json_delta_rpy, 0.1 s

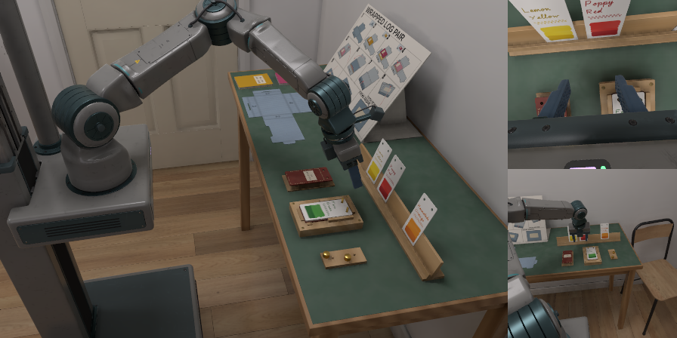R 640 -138 79, 35 0 -94, -2 -100 -1, 60. Base. Camera 252 -886 715, 16 78 -61, 98 -20 0

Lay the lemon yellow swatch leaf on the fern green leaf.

{"arm": {"position": {"x": 8.5, "y": 6.8, "z": 0.9}, "rotation": {"roll": 0.1, "pitch": -4.0, "yaw": 0.0}}}
